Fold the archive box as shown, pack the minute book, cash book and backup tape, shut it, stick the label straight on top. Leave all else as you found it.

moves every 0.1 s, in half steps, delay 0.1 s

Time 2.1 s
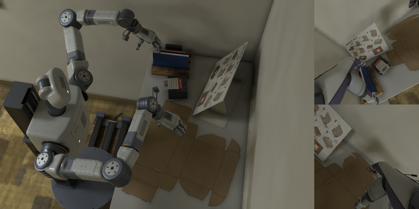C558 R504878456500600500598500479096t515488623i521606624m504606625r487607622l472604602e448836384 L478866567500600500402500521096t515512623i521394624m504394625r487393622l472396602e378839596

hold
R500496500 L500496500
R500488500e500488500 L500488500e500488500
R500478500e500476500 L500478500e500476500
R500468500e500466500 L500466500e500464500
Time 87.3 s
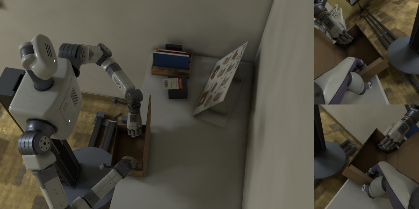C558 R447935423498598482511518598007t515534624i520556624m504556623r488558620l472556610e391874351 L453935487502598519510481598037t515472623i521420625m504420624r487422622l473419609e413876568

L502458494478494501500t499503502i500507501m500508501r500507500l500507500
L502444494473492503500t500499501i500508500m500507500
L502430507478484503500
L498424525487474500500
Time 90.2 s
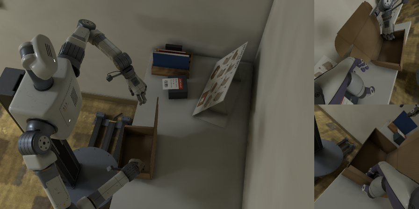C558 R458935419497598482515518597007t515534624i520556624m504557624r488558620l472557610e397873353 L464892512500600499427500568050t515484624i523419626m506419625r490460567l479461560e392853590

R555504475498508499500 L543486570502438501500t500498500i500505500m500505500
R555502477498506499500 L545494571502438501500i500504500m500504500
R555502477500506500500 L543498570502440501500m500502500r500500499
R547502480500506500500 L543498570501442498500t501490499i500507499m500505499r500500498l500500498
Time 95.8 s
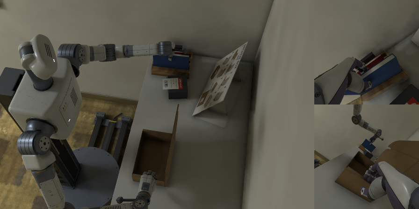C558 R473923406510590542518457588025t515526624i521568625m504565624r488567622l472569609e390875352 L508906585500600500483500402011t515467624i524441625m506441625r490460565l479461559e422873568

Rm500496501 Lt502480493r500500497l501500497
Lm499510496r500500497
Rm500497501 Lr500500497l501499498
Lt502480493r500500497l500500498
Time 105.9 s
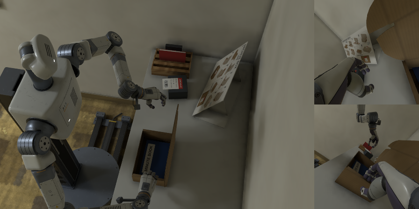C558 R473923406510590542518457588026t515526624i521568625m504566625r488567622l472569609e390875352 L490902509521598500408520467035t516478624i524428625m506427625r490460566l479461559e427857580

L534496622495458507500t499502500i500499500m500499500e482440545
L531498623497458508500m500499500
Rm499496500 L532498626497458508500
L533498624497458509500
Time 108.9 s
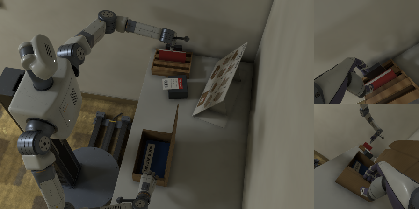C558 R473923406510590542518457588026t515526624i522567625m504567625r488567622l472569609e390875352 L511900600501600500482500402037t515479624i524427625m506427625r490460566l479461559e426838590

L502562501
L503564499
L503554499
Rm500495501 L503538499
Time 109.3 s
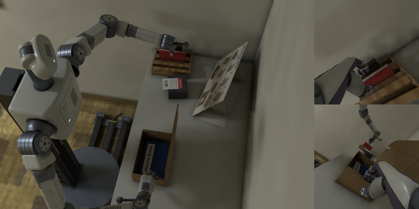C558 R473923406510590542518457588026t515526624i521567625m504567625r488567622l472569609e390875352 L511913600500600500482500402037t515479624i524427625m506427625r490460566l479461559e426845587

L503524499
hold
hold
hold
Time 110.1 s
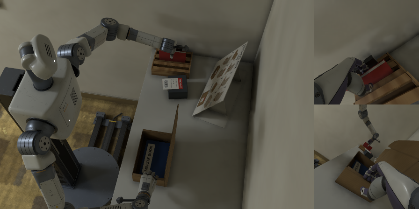C558 R473923406510590542518457588026t515526624i521567625m504567625r488567622l472569609e390875352 L511917600500600500482500402029t515475624i524431625m506431625r490460566l479461559e427847586

Lt500497500i500504500m500504500
Lt500497500i500504500m500504500
Lt500496500i500504500m500504500
Li500504500m500504500
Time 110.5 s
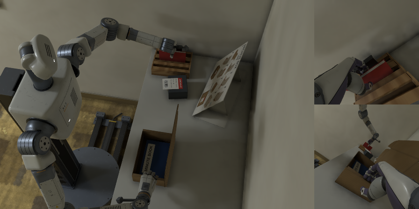C558 R473923406510590542518457588026t515526624i521567625m504567625r488567622l472569609e390875352 L511917600500600500482500402021t515472624i524436625m506436625r490460566l479461559e427847586

Lt500496500i500504500m500504500
Rm500496500 Lt500496500i500504500m500504500
Lt500496500i500504500m500504500
Lt500496500i500505500m500504500
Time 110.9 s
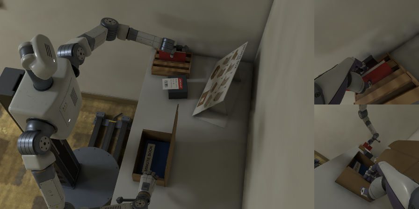C558 R473923406510590542518457588026t515526624i521567625m504567625r488567622l472569609e390875352 L511917600500600500482500402012t515467624i524441625m506441625r490460566l479461559e427847586

Lt500496500i500505500m500504500
Lt500499500i500501500m500501500
Lt501491497i499503498m500503498r500500499l500500499
Lt502483494i498507497m499506496r500500497l500500497
Lt502479492i498510496m499509495
Lr500500497l501500497
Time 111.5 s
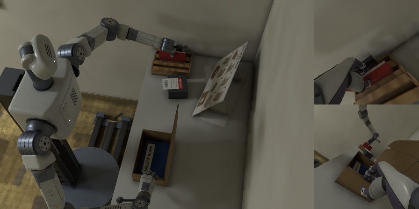C558 R473923406510590542518457588026t515526624i521567625m504567625r488567622l472569609e390875352 L511917600500600500482500402007t515465624i524443625m506443625r490460565l479460558e427847586

Li498511496m500510496r500500497
Ll500500498
Lr500500497l500500498
hold
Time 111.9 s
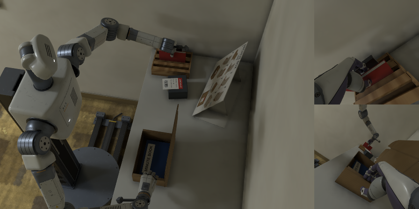C558 R473923406510590542518457588026t515526624i521567625m504567625r488567622l472569609e390875352 L511917600500600500482500402006t515464624i524444625m507443625r491460560l479460554e427847586

Rm499496500 Lr500499497l500499498
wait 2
Lr499499499l500499499
Ri501500500
Rm500497501
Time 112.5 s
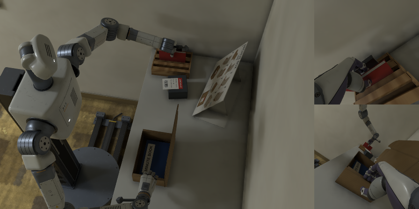C558 R473923406510590542518457589026t515526624i521567625m503567625r488567622l472569609e390875352 L511917600500600500482500402006t515464624i524444625m507444625r490458557l478459552e427847586

Lr500499499l500499499
L503490499
L503472499
L503446499
Rm500496500 L503422499
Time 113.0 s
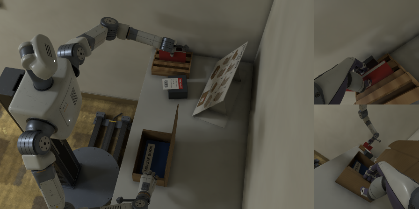C558 R473923406510590542518457589026t515526624i522567625m504568625r488567622l472569609e390875352 L511915600500600500482500402006t515464624i524444625m507444625r490458556l478458551e426846587

L501410496
Rm501495500 L502406494500502500500e495452520
L498422470500510500500e493452519
L488452432502520501500
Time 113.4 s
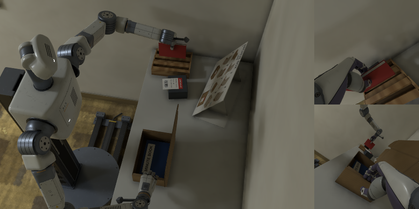C558 R473923406510590542518457588027t515526624i522567625m504569626r488567622l472569609e390875352 L511897599501600500482500402006t515464624i524444625m507443625r490458556l478458551e425837591

Rm500494500 L480478400502530501500
L477492390501534498500
L478500386501534498500
L478502386500534500500
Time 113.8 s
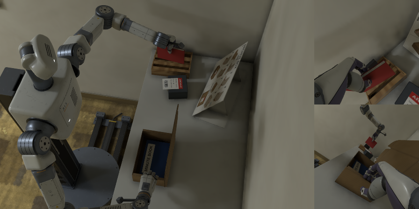C558 R473923406510590542518457588027t515526624i522567625m504569626r488567622l472569609e390875352 L507890579502600501461502408006t515464624i524444625m507443625r490458556l478458551e422832593

Rm500493499 L478502386500534500500
L478502386501534498500
L478502386501534498500
L480500387501534498500
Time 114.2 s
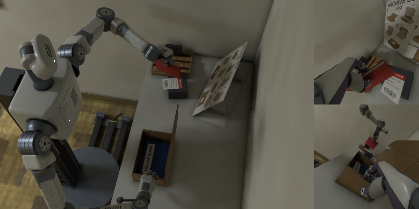C558 R473923406510590542518457588026t515526624i522567625m504568625r488567622l472569609e390875352 L502891556504600502440504420006t515464624i524444625m507443625r490458556l478458551e424838591

Rm499493499 L480500387501534498500
L478500386500534500500e525542471
Ri499500500 L478500386500536500500e529542466
L478500386501536498500e531546460
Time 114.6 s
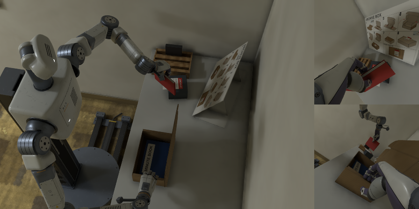C558 R473923406510590542518457589026t515526624i522567625m504567625r488567622l472569609e390875352 L497891536505600502424505435006t515464624i524444625m507443625r490458556l478458551e428845587

L478502386501534498500e532552452
L478502386501534496500e534550446
Rm501494500 L480504387501532496500e535548442
L481506385502532494500e535546436
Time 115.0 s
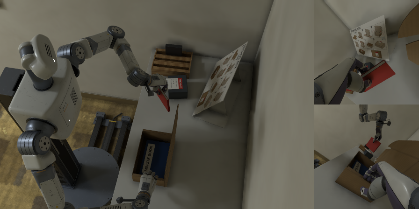C558 R473923406509590542518457589026t515526624i521567625m503567625r488567622l472569609e390875352 L492891509508600501409508459006t515464624i524444625m507443625r490458556l478458551e436858574

L483506386503530492500e535544432
Rm500495501 L482508388501530490500e531542430
Rm500496501 L482508388500528487500e527540429
L482510388500528487500e526534426
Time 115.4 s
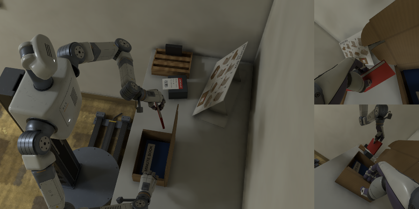C558 R473923406510590542518457588025t515526624i521567625m504566625r488567622l472569609e390875352 L488892486515599500403514480006t515464624i524444625m507443625r490458556l478458551e443867559

Rm500497501 L485510387502528488500
L485510387502530488500
L484508388502530488500
L482508388500530487500e519514426
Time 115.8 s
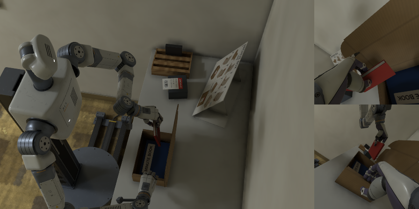C558 R473923406510590542518457588026t515526624i521567625m504566625r488567622l472569609e390875352 L485893465522597498403522497006t515464624i524444625m507443625r490458556l478458551e447871547

Rm499497500 L484508399500526489500e517508434
L489506422501520492500e512506449
L494506451499512496500e505504468
L499504478499506497500
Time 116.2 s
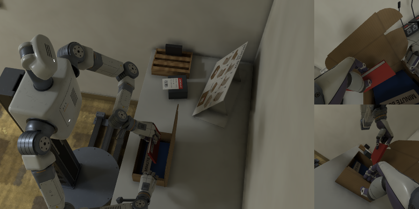C558 R473923406510590542518457588026t515526624i521567625m504567625r488567622l472569609e390875352 L481895445529595495406530515006t515464624i524444625m507443625r490458556l478458551e450874533

hold
Rm500497501 L502500501
hold
L505510498499500496500
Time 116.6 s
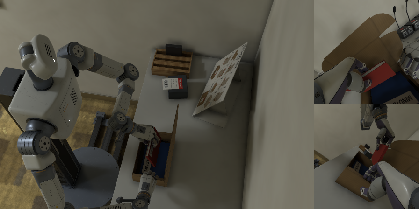C558 R473923406510590542518457589026t515526624i521567625m504568625r488567622l472569609e390875352 L481895442531595493407531517006t515464624i524444625m507443625r490458556l478458551e450874531

L510526497498500489500
Rm500495500 L516548497497500480500
L520568497495500471500
L520580497495500466500e474518508
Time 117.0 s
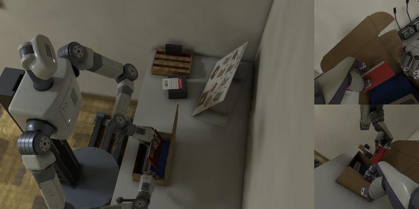C558 R473923406510590542518457588027t515526624i521567625m504569626r488567622l472569609e390875352 L483901442540591492410541517006t515464624i524444625m507443625r490458556l478458551e446877533

L514578496493500466500e476518502
Rm500494499 L510570497493500470500
L503564497494502475500
L501550498497502480500
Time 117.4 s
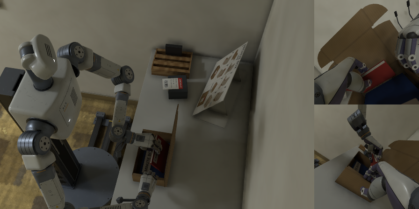C558 R473923406510590542518457588027t515526624i521567625m504569626r488567622l472569609e390875352 L486915441558581489421559515006t515464624i524444625m507443625r490458556l478458551e443880533

L498534499496500486500t503480492i498509496m499510494r500499500
L497522501t502490497i499505499m499505498
Ri501500500 L495516502500500506500t499500500i500501500m500500501r500501500
L496510501502500513500t500502500i500498500m500498500r500501500
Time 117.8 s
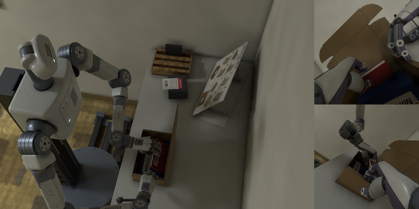C558 R473923406510590542518457588026t515526624i521567625m504568625r488567622l472569609e390875352 L486923441566574486428568514006t516465624i524443626m506443625r490457556l478458551e439883532

Rm501494500 L497508501504500514500t500504500i500496500m500495500
L497506501502500511500t500499500i500499500m500499500
L497504501503500510500t500501500i500498500m500498500e508494503
Rm500494500 L496504501503500510500t500508500i500491500m500491500r500501502l500501501
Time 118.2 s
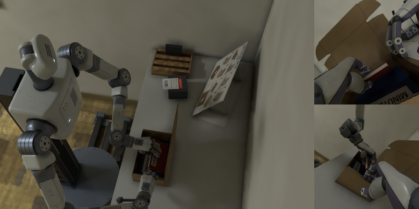C558 R474923406510590542518457588026t515526624i522567625m505568625r488567622l472569609e390875352 L484924441559580487422561515013t515469625i524441626m506440626r490458556l478458551e439882533

L496506499503500510500t500510499r500501506l501503503
L496508501502500511500t500511499i500490500m500491500r500501506l501503504
R498518499 L496508501502500511500t500508499m500495500r500501503l501501505
L496508501502502511500t500508499i499494500m500494500r500500502l500500503
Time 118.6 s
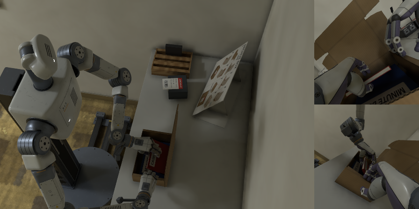C558 R473923406510590542519457588026t515526624i522567625m505567625r488567622l472569609e390875352 L483925442554583489418555516032t515479624i524432626m506431625r490459561l479460554e439882533

Rm499495500 L494508500503502510500m500496500r500500502l500500502
L496510501503500510500t500506500i500495500m500495500l500500502
L496512501503500510500i500496500r500500502
L496512501502500511500t500505500i500495500m500495500r500500502l500500502
